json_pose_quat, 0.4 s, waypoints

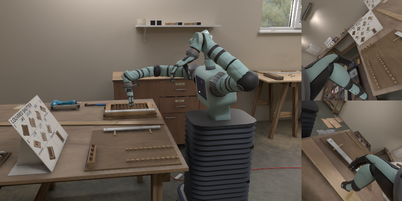R 565 -119 930, -1 0 -100, -1 100 0, 41, tips 12 12 105, 20 66 106, 6 66 105. L 343 375 1200, 0 0 -100, -94 -34 1, 81, tips 13 10 103, 18 -89 104, 3 -90 105. Base. Camera 630 1552 1441, -11 -95 -28, -99 12 0
{"right": {"position": [0.565, -0.119, 0.930], "rotation": [0.006, 0.007, -1.000, -0.001], "gripper": 0.041, "thumb": [0.012, 0.012, 0.105], "index": [0.020, 0.066, 0.106], "middle": [0.006, 0.066, 0.105]}, "left": {"position": [0.343, 0.375, 1.200], "rotation": [0.003, 0.818, -0.575, -0.001], "gripper": 0.081, "thumb": [0.013, 0.010, 0.103], "index": [0.018, -0.089, 0.104], "middle": [0.003, -0.090, 0.105]}, "base": [0.000, 0.000, 0.000]}

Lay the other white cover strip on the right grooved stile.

{"right": {"position": [0.566, 0.019, 0.914], "rotation": [0.003, 0.007, -1.000, 0.002]}, "left": {"position": [0.342, 0.375, 1.200]}}
